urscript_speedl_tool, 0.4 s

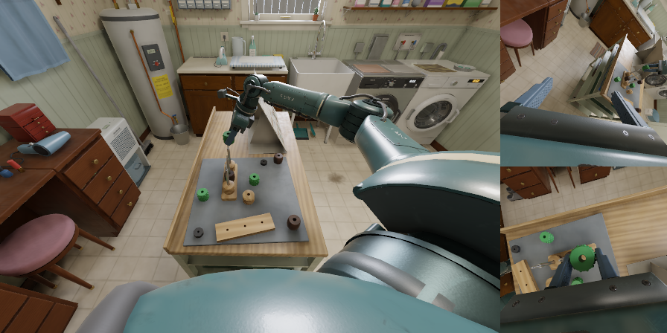R -76 382 545, -46 89 2, 2 -1 100, 42. L -523 226 -29, 0 64 77, 89 -35 30, 110. Base. Head -32 44. Camera 573, 0 70 72, 100 0 0

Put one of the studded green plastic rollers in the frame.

speedl(in_tool([-0.016, 0.001, 0.061, 0.00, 0.00, 0.00]), a=5) # right
rq_move(171) # right
speedl(in_tool([0.000, 0.000, 0.000, 0.00, 0.00, 0.00]), a=5) # left
rq_move(0) # left
set_base([0.000, 0.000, 0.000])
set_head([0.00, 0.00])
